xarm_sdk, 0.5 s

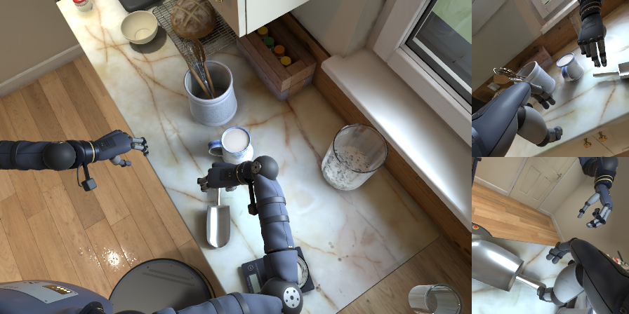R 476 -255 104, 2 20 -98, -16 97 20, 53, tips 15 13 124, 24 80 125, 6 81 125, -10 40 66, -21 39 59. L 500 -8 184, 11 -15 -98, -73 66 -19, 42, tips 15 -18 124, 24 -75 125, 6 -75 125, -10 -41 66, -21 -39 60. Camera 218 -422 1102, 35 12 -93, 21 -98 -5
right.set_servo_cartesian([476.2, -255.3, 103.7, 168.7, 2.7, -171.1])
right.set_gripper_position(467)
right.move_thumb(15.0, 12.9, 124.1)
right.move_index(23.5, 80.4, 125.4)
right.move_middle(6.4, 80.9, 125.0)
right.move_ring(-10.0, 40.3, 66.1)
right.move_little(-21.4, 39.2, 59.3)
left.set_servo_cartesian([500.0, -8.3, 183.8, -169.3, -2.3, -132.9])
left.set_gripper_position(376)
left.move_thumb(14.9, -17.8, 124.2)
left.move_index(24.0, -75.2, 125.4)
left.move_middle(6.0, -75.4, 125.4)
left.move_ring(-9.6, -40.6, 65.8)
left.move_little(-21.0, -38.7, 59.7)

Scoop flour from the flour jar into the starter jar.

right.set_servo_cartesian([470.3, -278.5, 160.4, 168.7, 2.8, -171.1])
right.set_gripper_position(601)
right.move_thumb(15.0, 5.3, 124.1)
right.move_index(23.5, 88.3, 125.5)
right.move_middle(6.4, 88.3, 125.0)
right.move_ring(-10.1, 40.5, 66.1)
right.move_little(-21.3, 39.4, 59.2)
left.set_servo_cartesian([499.9, -8.4, 183.9, -169.3, -2.3, -132.8])
left.set_gripper_position(374)
left.move_thumb(14.8, -17.4, 124.2)
left.move_index(23.8, -74.7, 125.3)
left.move_middle(6.0, -75.2, 125.4)
left.move_ring(-9.6, -40.6, 64.9)
left.move_little(-20.7, -38.6, 59.7)
